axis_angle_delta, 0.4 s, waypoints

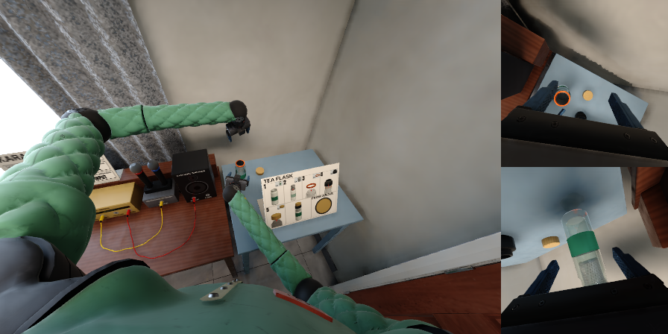R 734 197 865, 89 5 -46, 0 99 10, 100. L 840 212 1088, 39 10 -92, 62 -77 18, 95. Base. Camera 141 20 1656, 65 12 -75, 18 -98 0

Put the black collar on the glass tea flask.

right position: 1.0 0.1 -2.0; rotation: -0.98 0.11 0.16 5.9
left position: 0.0 0.0 0.0; rotation: -0.35 -0.94 0.05 0.1
base: 0.0 0.0 0.0
